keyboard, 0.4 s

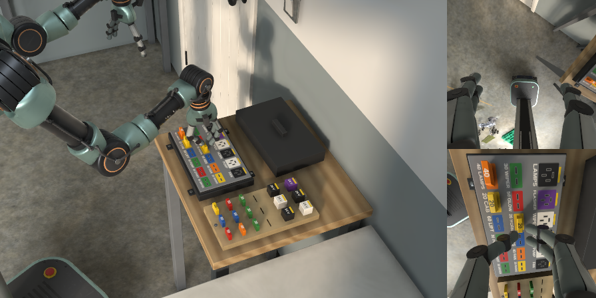R -44 1184 1211, 9 100 4, 92 -10 38, 10, tips 0 -13 144, 12 14 146, -12 14 146. L -298 1048 1512, 0 100 0, 75 0 -66, 126, tips 0 75 145, 12 -74 147, -12 -74 147. Base. Camera 1243, 1 71 70, 100 -1 0

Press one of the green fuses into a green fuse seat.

R> d40 r1 s77 z4 thumb 0 -3 1 middle 0 1 0 L> s1
